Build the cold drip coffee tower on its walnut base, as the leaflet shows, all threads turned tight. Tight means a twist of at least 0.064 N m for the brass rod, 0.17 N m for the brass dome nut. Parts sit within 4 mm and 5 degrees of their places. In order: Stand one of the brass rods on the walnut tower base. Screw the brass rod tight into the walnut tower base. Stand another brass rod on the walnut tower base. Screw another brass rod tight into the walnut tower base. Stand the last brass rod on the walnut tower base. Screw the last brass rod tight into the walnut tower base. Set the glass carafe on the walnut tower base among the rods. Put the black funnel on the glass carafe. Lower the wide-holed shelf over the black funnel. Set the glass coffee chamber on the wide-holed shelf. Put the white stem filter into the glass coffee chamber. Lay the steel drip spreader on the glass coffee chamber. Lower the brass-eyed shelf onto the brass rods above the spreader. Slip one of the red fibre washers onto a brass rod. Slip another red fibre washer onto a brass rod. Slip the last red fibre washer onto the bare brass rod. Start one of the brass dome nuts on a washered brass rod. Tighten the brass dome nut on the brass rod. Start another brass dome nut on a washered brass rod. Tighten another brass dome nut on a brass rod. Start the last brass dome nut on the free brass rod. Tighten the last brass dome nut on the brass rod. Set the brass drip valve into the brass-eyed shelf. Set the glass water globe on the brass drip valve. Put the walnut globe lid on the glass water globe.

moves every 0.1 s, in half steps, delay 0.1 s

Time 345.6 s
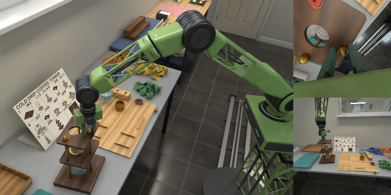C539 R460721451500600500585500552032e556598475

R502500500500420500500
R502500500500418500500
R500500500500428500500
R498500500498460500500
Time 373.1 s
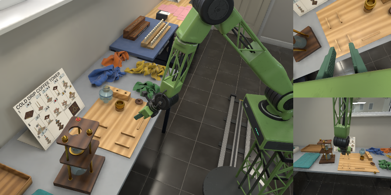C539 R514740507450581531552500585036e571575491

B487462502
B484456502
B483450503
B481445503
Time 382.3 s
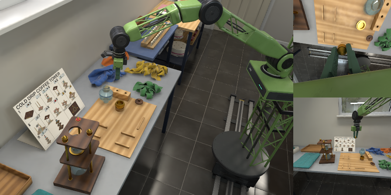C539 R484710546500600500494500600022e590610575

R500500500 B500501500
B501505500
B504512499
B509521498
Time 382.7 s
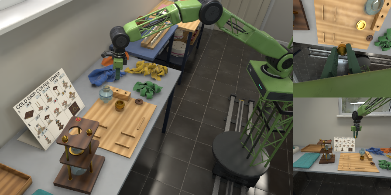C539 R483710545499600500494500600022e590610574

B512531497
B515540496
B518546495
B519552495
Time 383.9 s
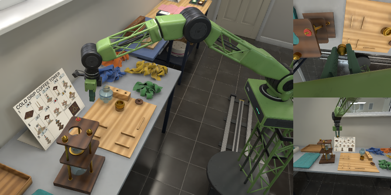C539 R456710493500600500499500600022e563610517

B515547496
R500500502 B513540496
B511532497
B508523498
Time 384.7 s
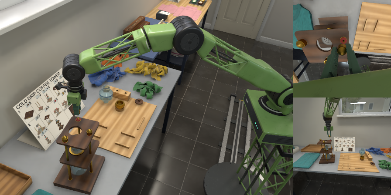C539 R444710470500600500500500600022e552610493

hold
hold
hold
R500512502
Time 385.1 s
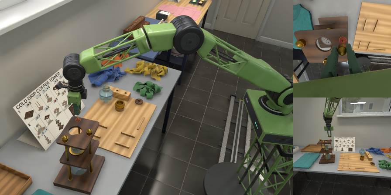C539 R444710471500600500500500600022e552610493

R498524504
R498536504
R498538504
R500532502
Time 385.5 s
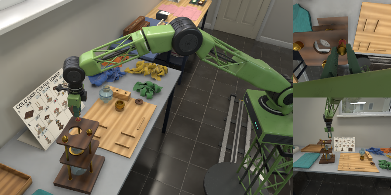C539 R444713471500600500500500600022e551612493

R500524500
R500514500
R500508500
hold
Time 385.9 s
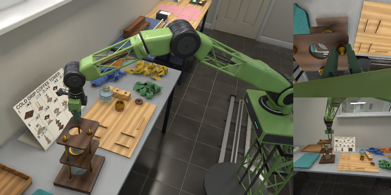C539 R444720472500600500500500600022e550615493

hold
R500502500500534500500
R500502500500568500500
R500502500500580500500
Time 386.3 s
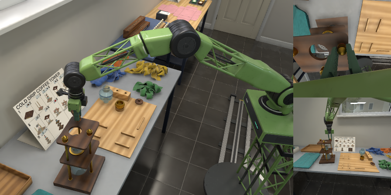C539 R444720472499600500510500599022e550615493

R500502498500582500500
R500502498500582500500
R500502498500582500500
R500502500498582500500
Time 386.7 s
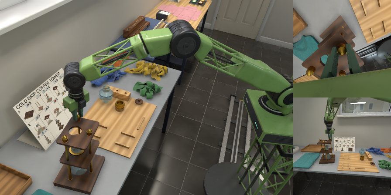C539 R444720472500600500566500575022e550615493

R500502500498582500500
R500502498500582500500
R500502498500582500500
R500502498498580500500
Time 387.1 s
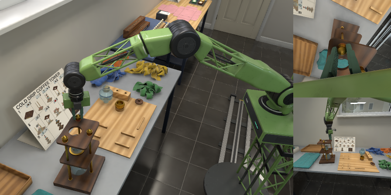C539 R444720472500600500597500523022e550615493

R500502498500580500500
R500502498500582500500
R500502498498582500500
R500502498498582500500
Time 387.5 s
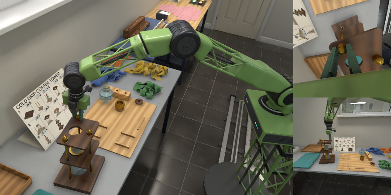C539 R444720472500600501596500471022e550615493

R500502498500582500500
R500502498500582500500
R500502498498582500500
R500502498500582500500
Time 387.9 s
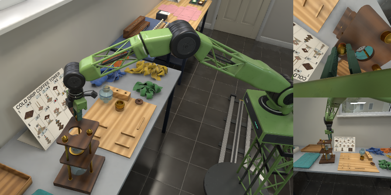C539 R444720472500600501554500416022e550615493

R500502500500580500500
R500502498498580500500
R500502498500582500500
R500502498500582500500
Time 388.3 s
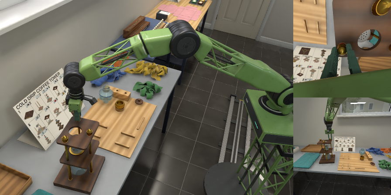C539 R444720472500600500496500400022e550615493

R500502498500582500500
R500502500500582500500
R500502500500582502500
R500502500500582500500
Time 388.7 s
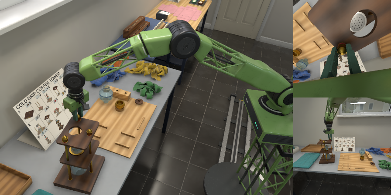C539 R444720472500600500439500421022e550615493

R500502498500582500500
R500502500500582500500
R500502500500580500500
R500502500500580500500
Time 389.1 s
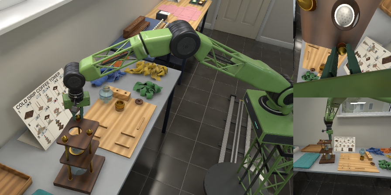C539 R444720472500600500407500464022e550615493

R500502500500582500500
R500502500500582500500
R500502500500582500500
R500502500500582500500
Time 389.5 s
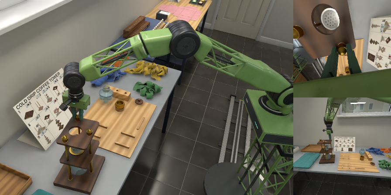C539 R444720472500600500405500531022e550615493

R500502500500582500500
R500502500500582500500
R500502500500576500500
R500502500500546500500
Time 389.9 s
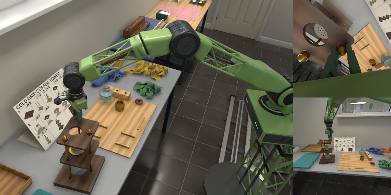C539 R444720472500600500441500581022e550615493

R500502500500516500500
hold
hold
R500502500500500500510
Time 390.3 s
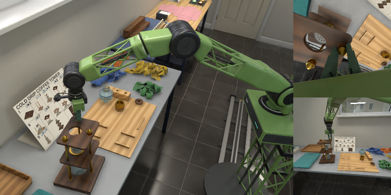C539 R444720472500600500459500591022e550615493

hold
hold
hold
R500498500500494500500
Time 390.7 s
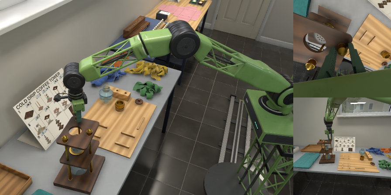C539 R444721472500600500460500591032e550615493

R500500500500466500500
R500500500500434500500
R500500500500420500500
R500500500500420500500
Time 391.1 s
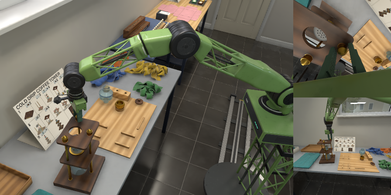C539 R444721472500600500438500578032e550615493

R500500500500420500500
R500500500500420500500
R500500500500420500500
R500500500500420500500
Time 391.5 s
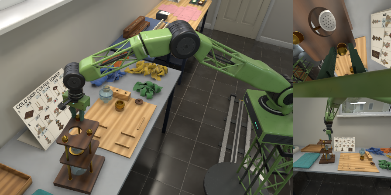C539 R444721472500600500404500529032e550615493

R500500500500418500500
R500500500500418500500
R500500500500420500500
R500500500500420500500
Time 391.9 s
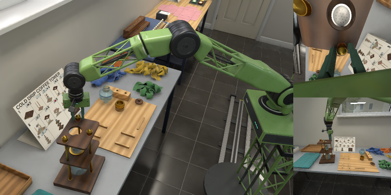C539 R444721472500600500405500468032e550615493

R500500500500420500500
R500500500500420500500
R500500500500420500500
R500500500500418500500
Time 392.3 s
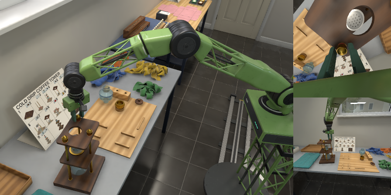C539 R444721472500600500440500420032e550615493

R500500500500418500500
R500500500500420500500
R500500500500420500500
R500500500500420500500
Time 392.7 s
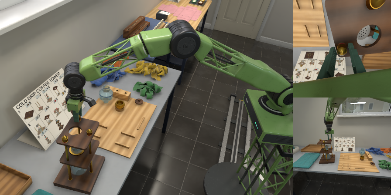C539 R444721472500600500497500400032e550615493

R500500500500420500500
R500500500500420500500
R500500500502418500500
R500500500502418500500
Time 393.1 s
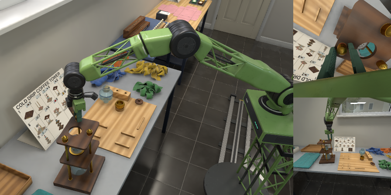C539 R444721472500600500548500412032e550615493

R500500500500420500500
R500500500500420500500
R500500500500420500500
R500500500500420500500
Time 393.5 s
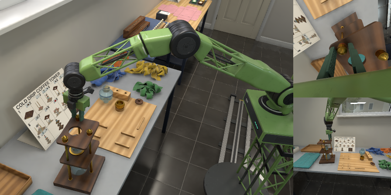C539 R444721472500600500593500463032e550615493

R500500502500420500500
R500500500500418500500
R500500498500418500500
R500500500500420500500
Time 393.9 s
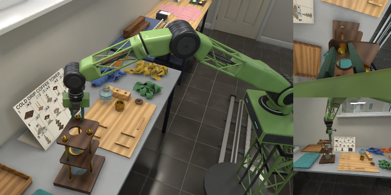C539 R444721472500600500597500523032e550615493

R500500500500420500500
R500500500500420500500
R500500500500420500500
R500500500500424500500
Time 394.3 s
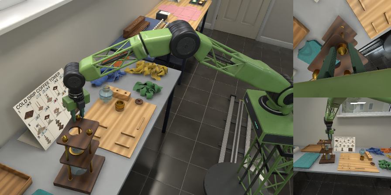C539 R444721472500600500567500575032e550615493

R500500500500452500500
hold
hold
R500500500500500500468
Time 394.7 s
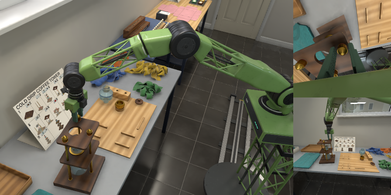C539 R444721472500600500536500593032e550615493

hold
hold
R500498500
hold
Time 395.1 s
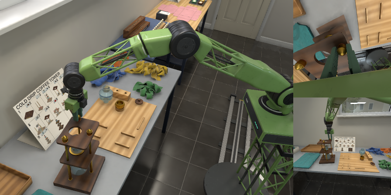C539 R444721472500600500535500594023e550615493

hold
R500498500500506500500
R500498500500534500500
R500498500500564500500
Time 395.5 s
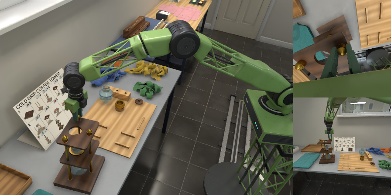C539 R444721472500600500537500593022e550615493

R500498500500578500500
R500498500500582500500
R500498500500582500500
R500498500500580500500
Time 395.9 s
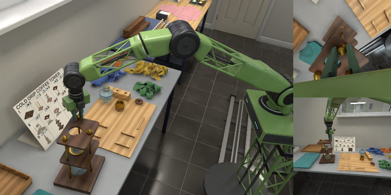C539 R444721472500600500574500567022e550615493

R500498500500580500500
R500498500500582500500
R500498500500582500500
R500498500500580500500
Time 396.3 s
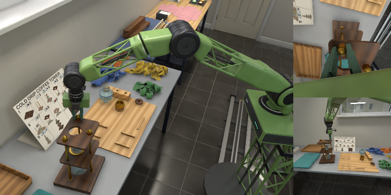C539 R444721472500600500600500504022e550615494

R500498500500580500500
R500498500500580500500
R500498500500580500500
R500498500500582500500
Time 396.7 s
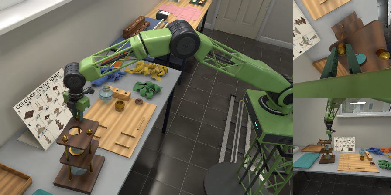C539 R444721472500600500584500446022e550615493

R500498500500582500500
R500498500500580500500
R500498500500580500500
R500498500500580500500
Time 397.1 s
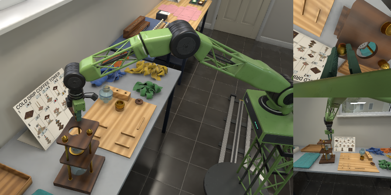C539 R444721472500600500545500411022e550615493

R500498500500582500500
R500498500500582500500
R500498500500580500500
R500498500500580500500
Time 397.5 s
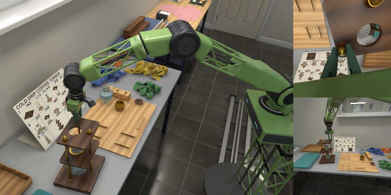C539 R444721472500600500478500402022e550615493

R500498498500580500500
R500498498500582500500
R500498500498582500500
R500498500498580500500
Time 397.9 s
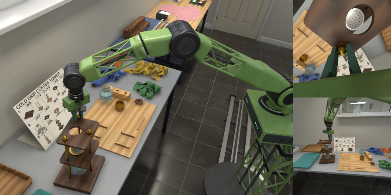C539 R444721472500600501426500433022e550615493

R500498500500580500500
R500498498500580500500
R500498498500580500500
R500498500500582500500
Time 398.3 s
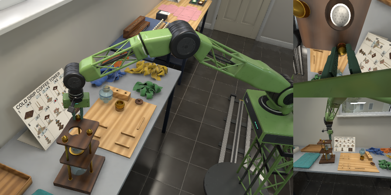C539 R444721472500600500401500487022e550615493

R500498500500582500500
R500498500500580500500
R500498498500580500500
R500498498500582500500
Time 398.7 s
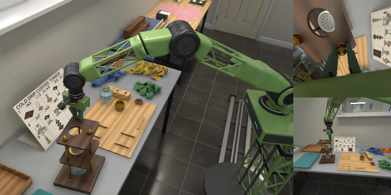C539 R444721472500600500411500546022e550615493

R500498500500582500500
R500498500500574500500
R500498500500546500500
hold
